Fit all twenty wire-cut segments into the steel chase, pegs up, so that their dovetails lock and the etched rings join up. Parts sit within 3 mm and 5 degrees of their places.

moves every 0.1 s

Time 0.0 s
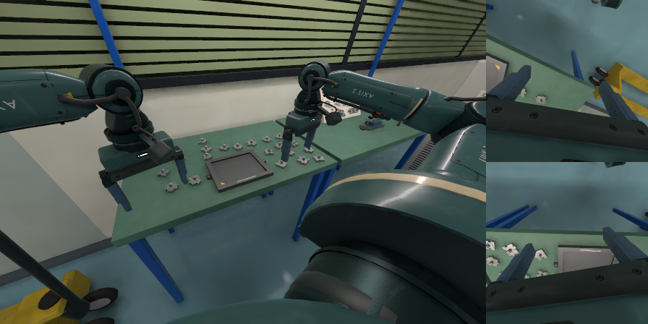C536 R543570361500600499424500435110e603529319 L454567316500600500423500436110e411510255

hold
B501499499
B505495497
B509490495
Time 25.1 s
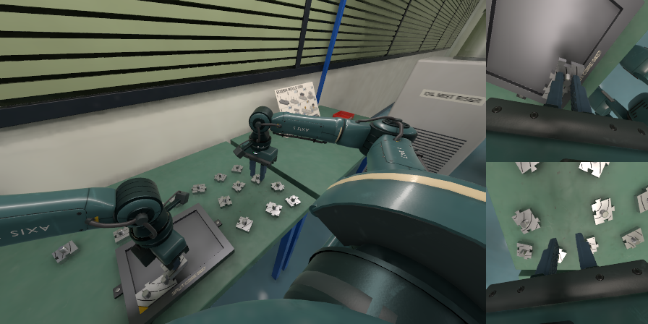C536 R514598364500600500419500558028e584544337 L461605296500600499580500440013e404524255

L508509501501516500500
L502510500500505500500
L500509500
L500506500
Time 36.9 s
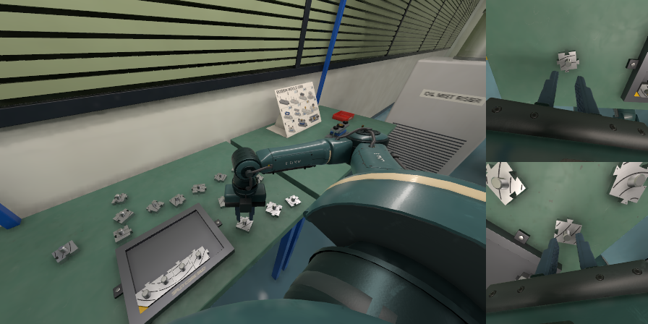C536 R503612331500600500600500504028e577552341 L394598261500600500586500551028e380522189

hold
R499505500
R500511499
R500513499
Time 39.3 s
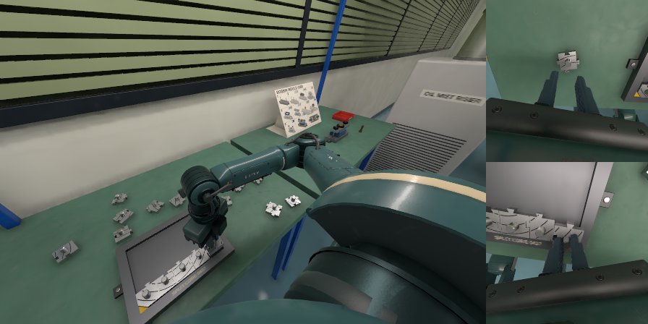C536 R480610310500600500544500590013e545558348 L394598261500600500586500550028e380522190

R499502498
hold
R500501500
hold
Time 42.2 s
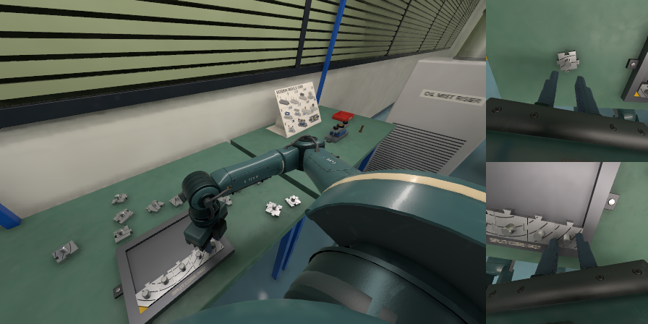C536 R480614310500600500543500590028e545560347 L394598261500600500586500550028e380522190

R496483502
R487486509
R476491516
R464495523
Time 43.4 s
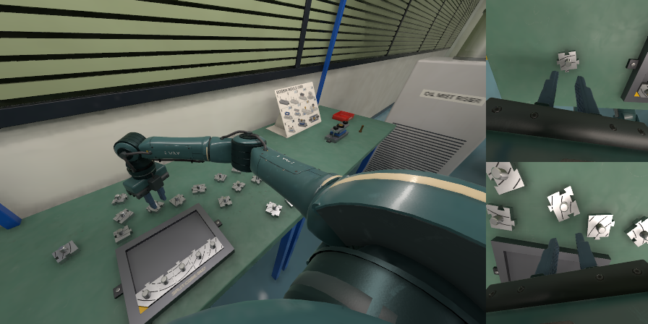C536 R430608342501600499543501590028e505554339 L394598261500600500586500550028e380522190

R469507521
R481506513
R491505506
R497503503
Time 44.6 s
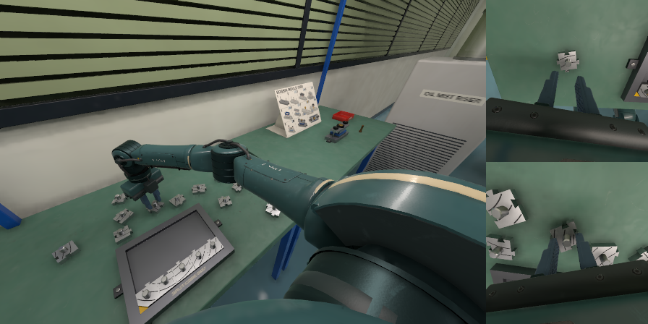C536 R420618348500600500543500590028e494556331 L394598261500600500586500551028e380522190

R500506500500500500472
hold
hold
hold
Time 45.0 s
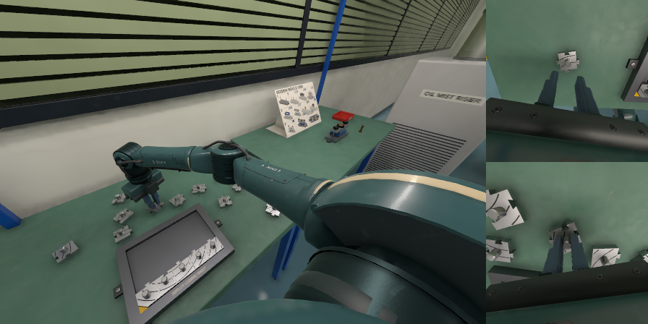C536 R420619348500600500543500590013e493556331 L394598261500600500586500551028e380522190

R500499500
R500495500
R501489500500498500500
R503483498500493500500
R505480495500485500500
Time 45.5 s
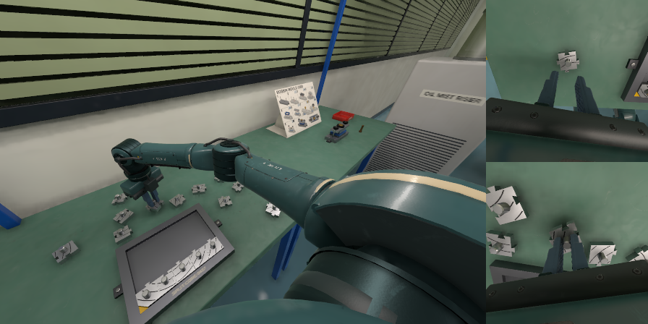C536 R421615348500600500538500592013e495555332 L394598261500600500586500550028e380522189

R511483490500474500500
R517490485500464500500
R523496481500459500500
R527498478500458499500
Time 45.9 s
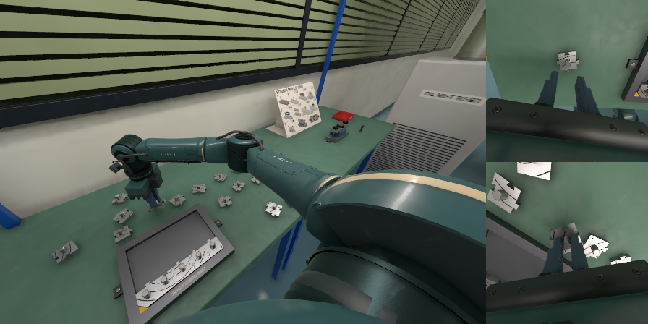C536 R428610342499600501488499599013e504553339 L394598261500600500586500550028e380522189

R529499476499458499500
R529500475499458499500
R529501474500457499500
R529500475500457500500
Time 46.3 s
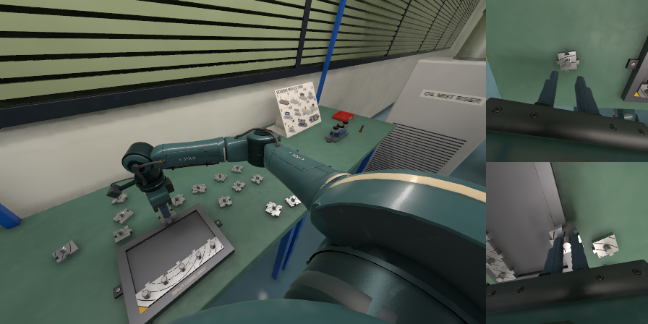C536 R441610331500600501430499572013e515554344 L394598261500600500586500550028e380522189

R529500475499457499500
R529500475499457499500
R529500475500457499500
R527500477500458500500
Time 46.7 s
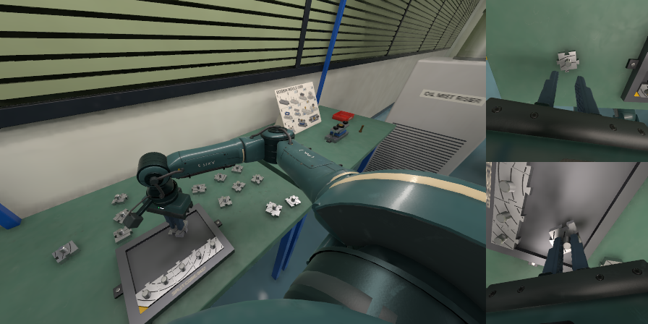C536 R454610320500600500401500513013e525553347 L394598261500600500586500551028e380522189

R524500479500458500500
R520500483500461499500
R514500488500469499500
R508501493500479499500
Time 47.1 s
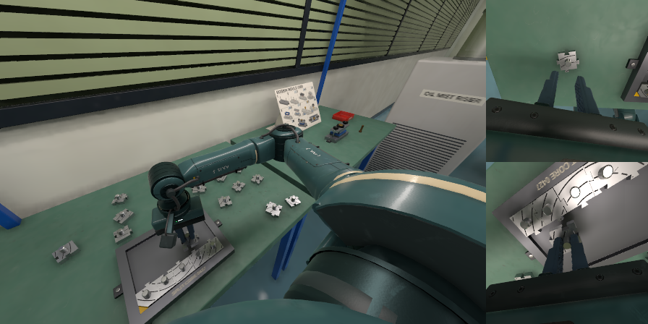C536 R463610313500600500410500457013e530552348 L394598261500600500586500551028e380522189

R504502496500489500500
R501502499
R500502500
hold
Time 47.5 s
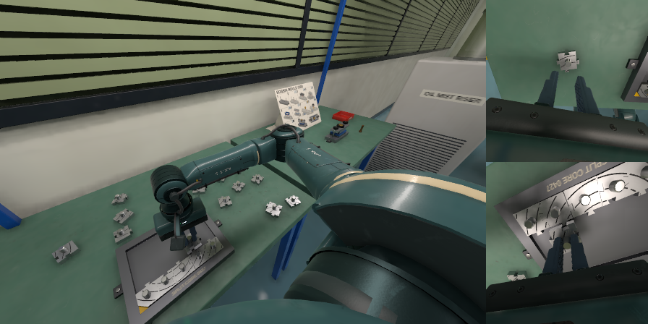C536 R464611312500600500414500448013e530553348 L394598261500600500586500550028e380522189

hold
hold
R500500500
R500501500
R500502500499500500500
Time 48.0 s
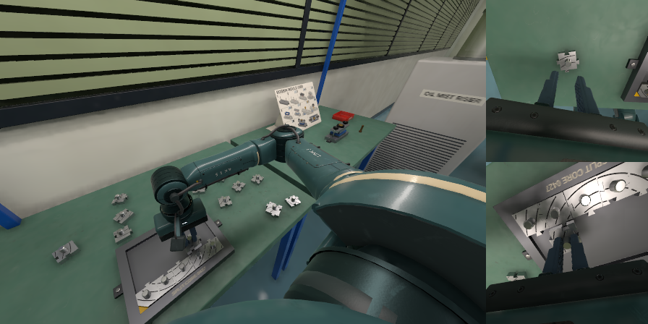C536 R464612312500600500414500448013e530553348 L394598261500600500586500550028e380522190

R500503501
R500504501500500500500
R500505500
R500504499
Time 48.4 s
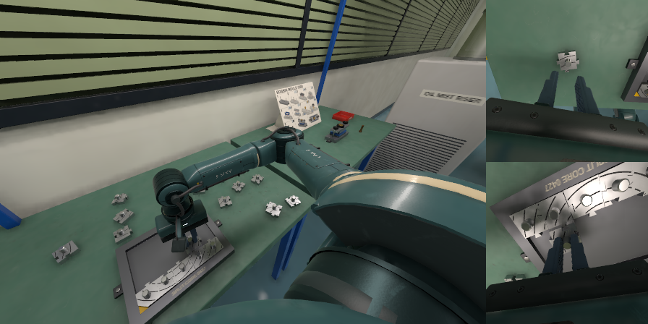C536 R464614312500600500414500448013e530554348 L394598261500600500586500550028e380522189

R500504499
R500505500
R500505500
R500503500500500500515
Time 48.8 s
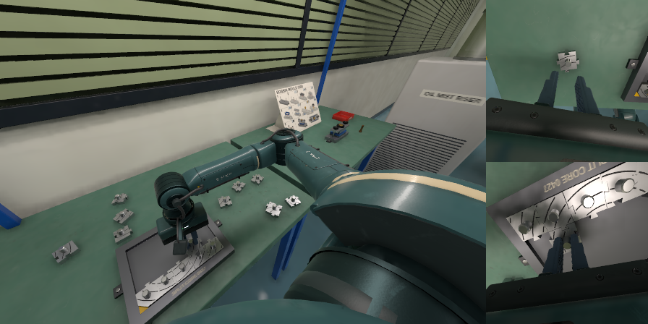C536 R464616312500600499414500448013e531555348 L394598261500600500586500550028e380522189

R500501500
hold
hold
hold
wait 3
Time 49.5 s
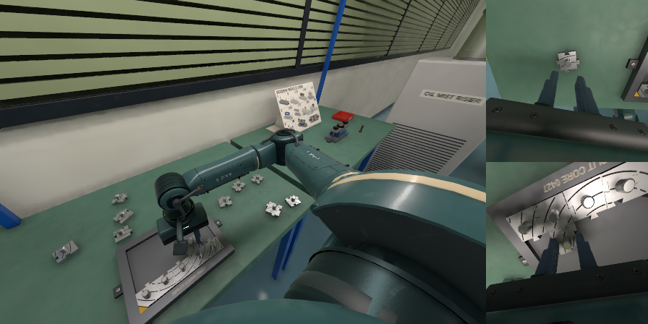C536 R464616312500600499414500448028e531555348 L394598261500600500586500550028e380522190

R500495500 L500505500
R500488500 L501512500
R501483500 L501523501
R504481502 L500530501e496518506
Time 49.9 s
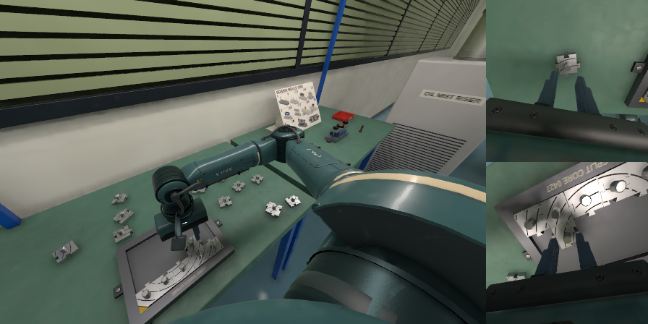C536 R465610312500600500414500448028e531553348 L395605261500600500586500550028e379524191

R512483508 L500525501e496519503
R522486514 L501516500e498510502
R535489522 L501507500
R545490528
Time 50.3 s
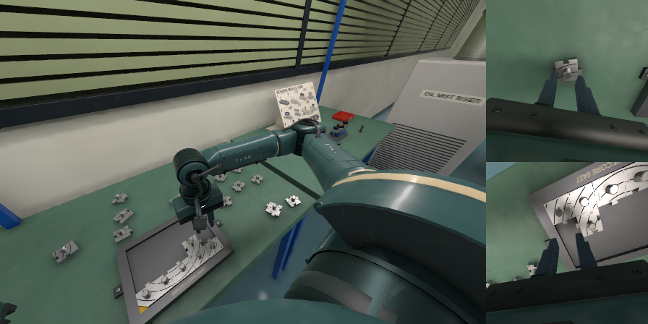C536 R477604320500600500414499448028e543549350 L395611261500600500586500550028e378529193

R549491531
R551491532
R552491533
R550491531
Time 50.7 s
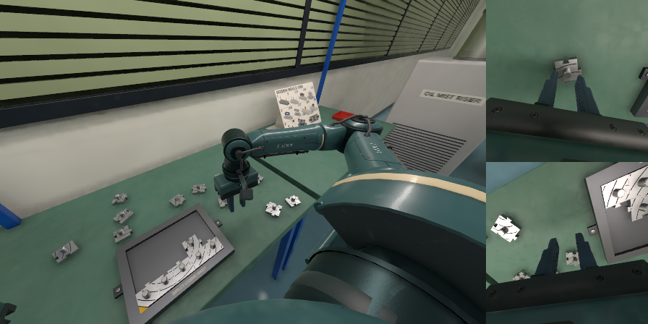C536 R499600334499600499414499448028e571545344 L395611261500600500586500550028e378529192

R543493526
R534494521501500499500
R521497514
R509498507
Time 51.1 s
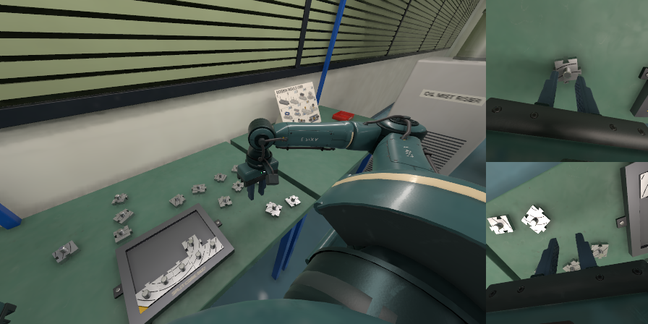C536 R512598342500600500414500448028e587543336 L395611261500600500586500550028e378529192

R503499502
hold
hold
hold
L500505500
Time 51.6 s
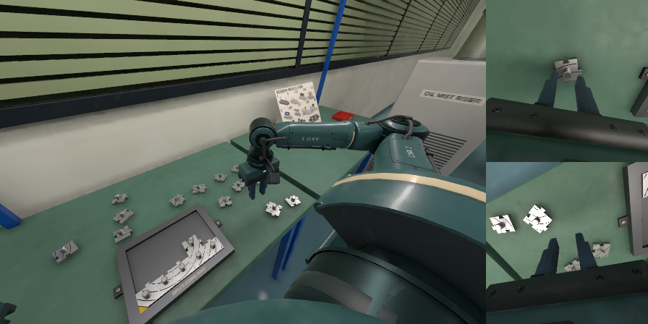C536 R512598342500600500414500448028e587542336 L395612261500600500586500550028e378529192

L500510500
L500513500
L500512500
L500509500
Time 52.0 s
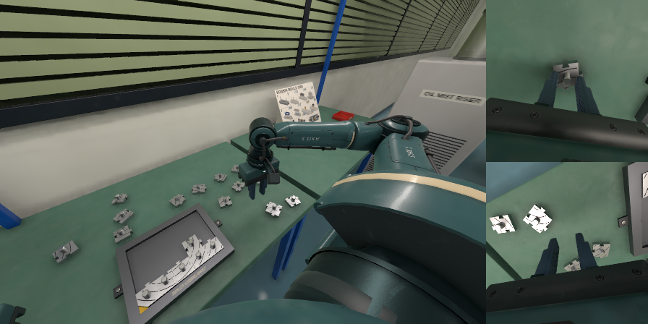C536 R512598342500600500414500448028e587542336 L395617261500600500586500550028e378531194

L500505500500500500472
hold
hold
L500500500
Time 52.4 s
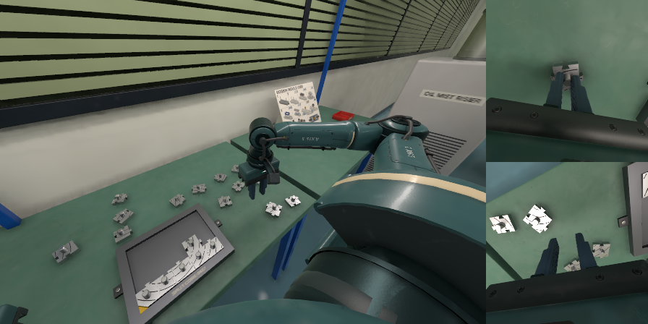C536 R512598342500600500414500448028e587542336 L395618261500600500586500551014e377532194

hold
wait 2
L500495500
L501490501500501500500
L505484505500504500500
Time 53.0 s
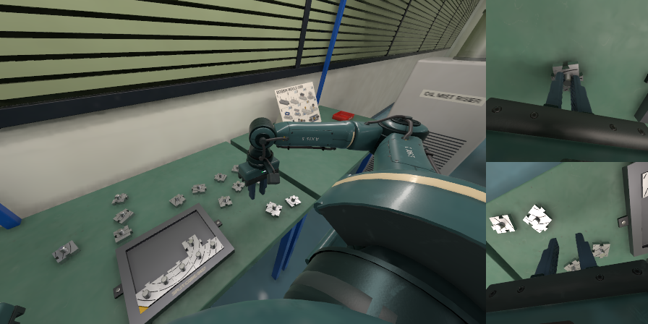C536 R512598342500600500414500448028e587542336 L396615261500600500587500549013e378531194

L512481512500508500500
L523484522500515500500e501490526
L532489531500523500500e504489543
L539494538500531500500
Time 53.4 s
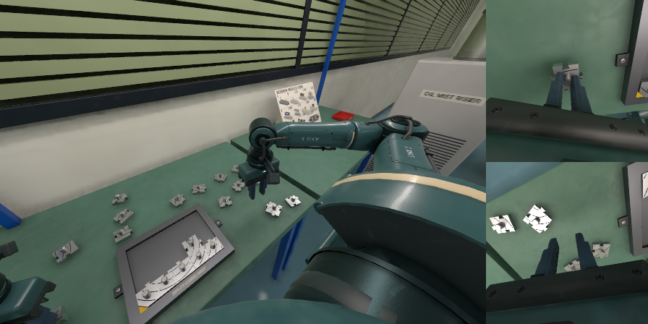C536 R512598342500600500414500448028e587542336 L407609273500600500597500523013e378527205

L544498542500537500500
L545500543500539500500
L546500543501540499500
L546499543501540499500e525503553
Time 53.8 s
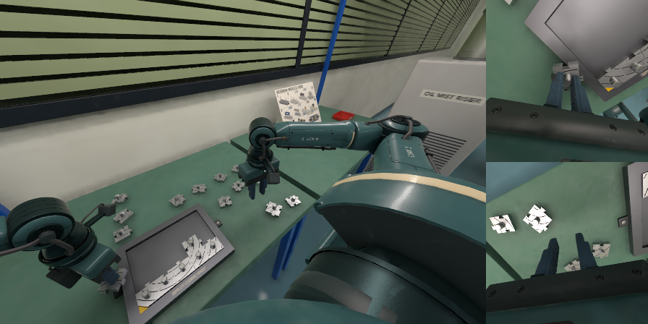C536 R512598342500600500414500448028e587542336 L427609291500600499593500463013e385528231

L544499543501539500500e530502551
L545499543501539500500
L545499543501538500500
L542500540500534500500
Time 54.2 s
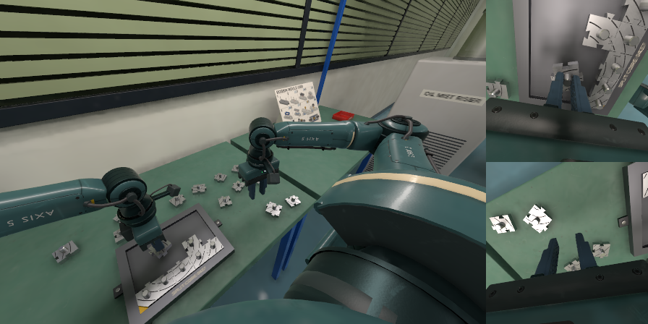C536 R512598342500600500414500448028e587542336 L445609308500600500561500421013e400530253

L536500535500528500500
L526500526501520499500
R500500500 L515501516501511499500
R500500500 L506502508501505500500
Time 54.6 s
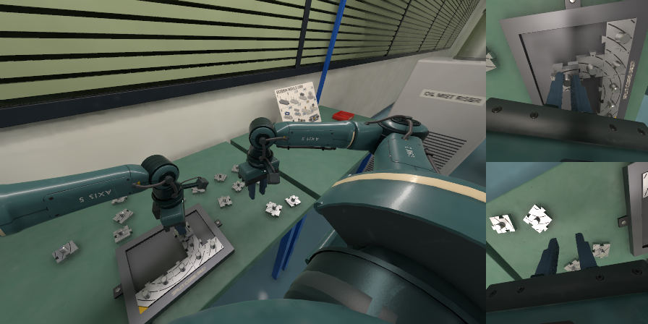C536 R512598342500600500414500448028e587542336 L457609320500600500533499406013e412535263

L501502502
L500502500
hold
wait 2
L499500500
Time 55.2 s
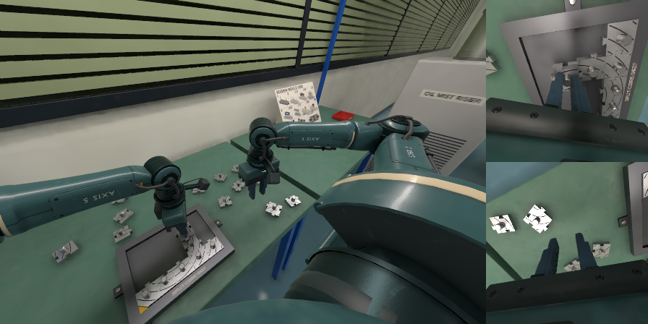C536 R512598343500600500414500448028e587542335 L458610321500600500532500405013e413535264

L499501500499499500500
L499502500
L500503500
L500504500
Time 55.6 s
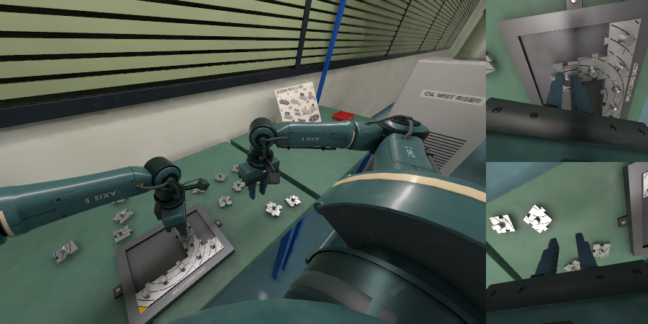C536 R512598343500600500414500448028e587542335 L458611321500600499533499406013e413536264

L500504500
L500505500
L500505500
L500504500
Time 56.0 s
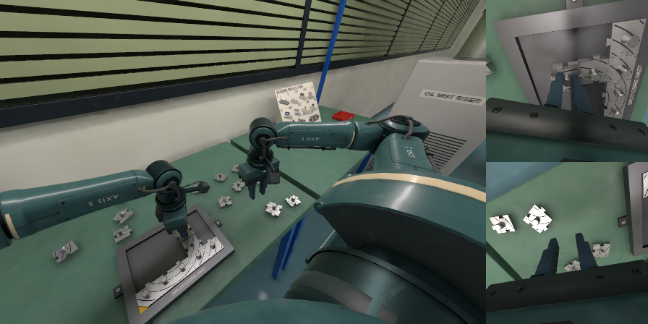C536 R512598343500600500414500448028e587542335 L458614321500600499533499406013e413537264

L500504500
L500504500500500500515
hold
hold
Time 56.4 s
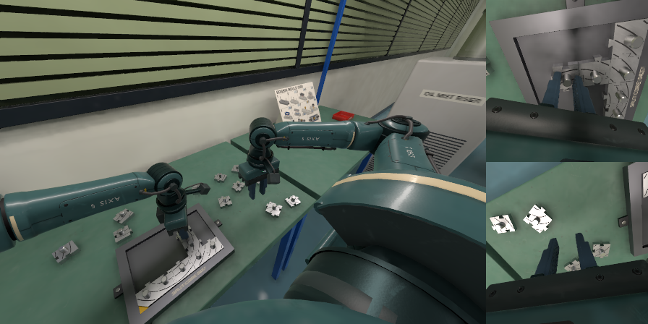C536 R512598343500600500414500448028e587542336 L458615321500600499533499406025e413538264

hold
hold
hold
L500495500
L500490500
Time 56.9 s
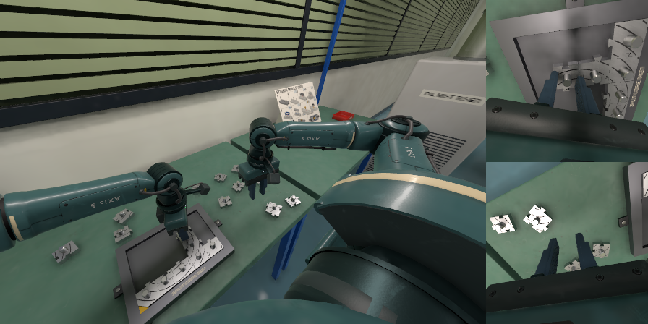C536 R512598343500600500414500448028e587542335 L458615321500600499533499406028e413538264

L499486499
L496484497500499500500
L487486491500498500500
L477490485500496500500
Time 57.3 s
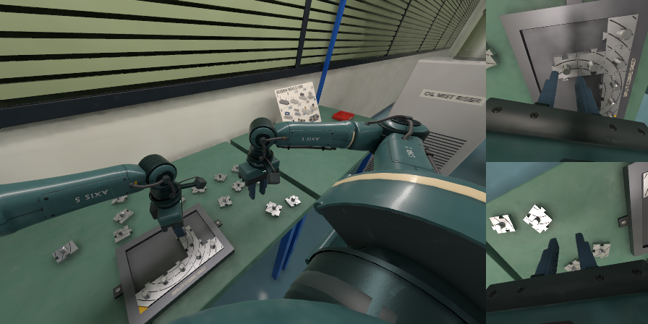C536 R512598343500600500414500448028e587542335 L455608319500600499534500406028e410534262

L465496477500494500500
L455499470500492500500e465490467
L450500466500491500500
L448500465500490500500
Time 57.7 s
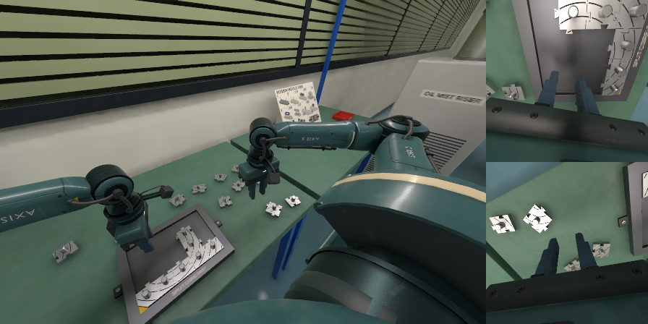C536 R512598343500600500414500448028e587542335 L436607307500600500545500411028e395530247

L448500465499489500500
L448500465499489500500
L449500465500489500500
L449500465500489500500e482498451
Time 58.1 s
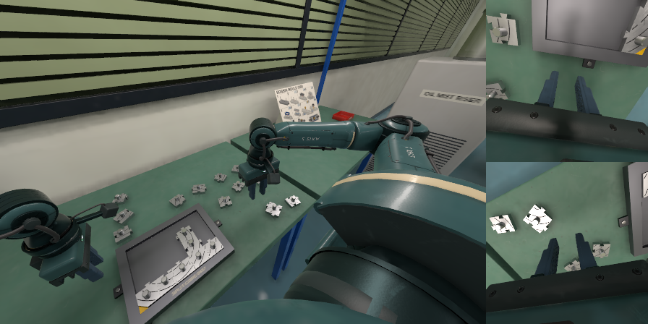C536 R512598343500600500414500448028e587542335 L413607291500600501560500420028e382529225

L449501465499490500500e487498454
L449500466499490500500e490502454
L447500465500489500500e493504454
L448500465500489501500e497502459
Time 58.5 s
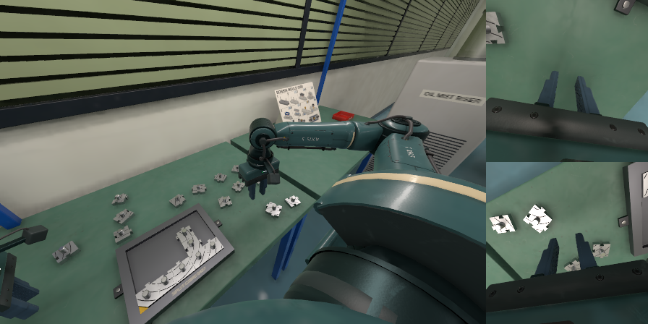C536 R512598343500600500414500448028e587542335 L390607275501600500572500430028e378530204

L450500467499490501500
L452500469500491500500
L460501473500493500500
L471502480499495500500
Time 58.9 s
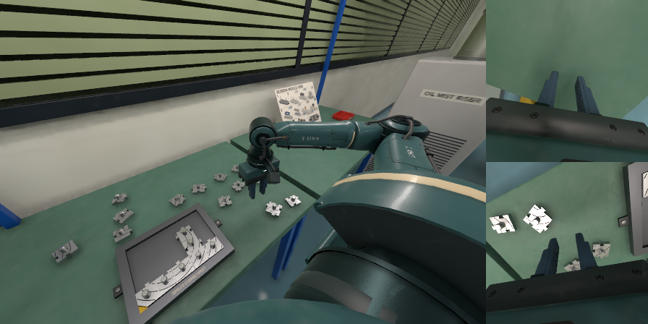C536 R512597343500600500414500448028e587542336 L369607261500600500581500441028e378532189

L484501489
L493500496500499501500
L498500499
hold
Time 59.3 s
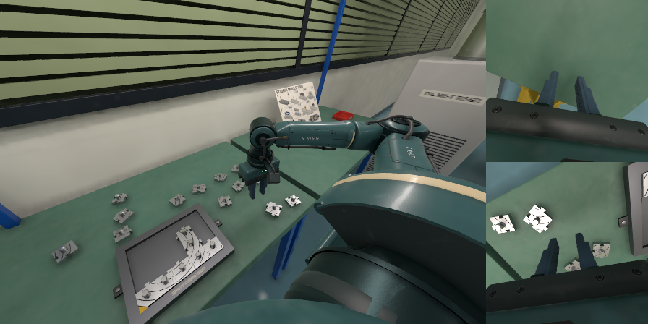C536 R512598343500600500414500448028e587542335 L365607258500600500582500443028e378532187

hold
B500500499
B504499490
B511497473
B517494456
